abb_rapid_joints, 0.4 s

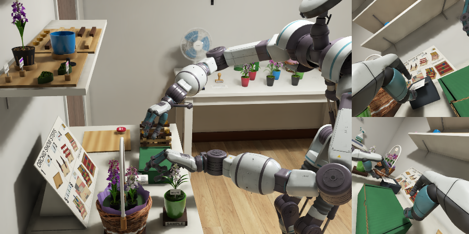R joints 75 58 -75 104 34 -14 38, 779 -163 147, 43 33 -84, 67 50 54, 27, tips 21 26 153, 22 91 155, 9 55 93. L joints 55 39 -62 100 -42 -44 98, 830 103 104, 78 -15 -61, -61 3 -79, 23, tips 21 -28 153, 22 -88 155, 8 -54 93. Torso joints 510. Base. Camera 1151 1483 936, -26 -88 -39, -96 28 1
T_ROB_R: MoveAbsJ [75.3,57.6,-74.9,104.0,34.1,-14.1,37.9], vmax, fine, tool0;
T_ROB_R: g_MoveTo 26.7;
T_ROB_R: Set_thumb [20.9,25.5,153.4];
T_ROB_R: Set_index [22.0,90.7,154.9];
T_ROB_R: Set_middle [8.7,54.5,93.0];
T_ROB_L: MoveAbsJ [55.5,39.0,-62.0,99.5,-42.3,-43.6,97.8], vmax, fine, tool0;
T_ROB_L: g_MoveTo 22.7;
T_ROB_L: Set_thumb [21.1,-28.1,153.0];
T_ROB_L: Set_index [22.3,-88.2,155.1];
T_ROB_L: Set_middle [8.1,-54.1,93.1];
Set_torso [510.3];
Set_base [0.0,0.0,0.0];

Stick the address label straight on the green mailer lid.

T_ROB_R: g_MoveTo 26.5;
T_ROB_R: Set_thumb [21.0,25.6,153.5];
T_ROB_R: Set_index [21.2,90.4,155.1];
T_ROB_R: Set_middle [8.7,54.7,93.1];
T_ROB_L: MoveAbsJ [55.6,36.8,-61.5,95.5,-44.2,-41.6,99.2], vmax, fine, tool0;
T_ROB_L: g_MoveTo 10.7;
T_ROB_L: Set_thumb [21.2,-35.3,153.1];
T_ROB_L: Set_index [23.6,-76.8,155.2];
T_ROB_L: Set_middle [8.0,-54.1,93.1];
Set_base [0.1,0.1,0.0];
